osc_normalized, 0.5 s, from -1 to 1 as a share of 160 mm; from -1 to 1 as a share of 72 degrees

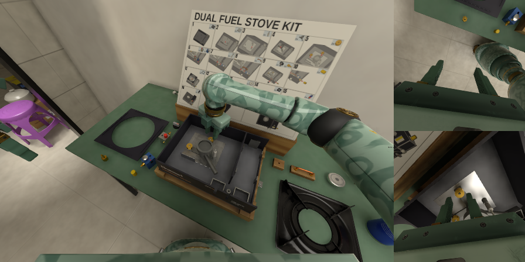R 504 -58 111, 1 0 -100, -76 -66 0, 32. L 335 434 255, 0 0 -100, -34 -94 0, 70. Base. Head 0 50. Camera 153 0 544, 64 0 -76, 0 -100 0

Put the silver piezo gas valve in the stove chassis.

[-0.005, 0.000, 0.036, 0.000, 0.000, 0.000, 0.42, 0.000, 0.000, 0.000, 0.000, 0.000, 0.000, -0.28, 0.000, 0.000, 0.000, 0.000, 0.000]
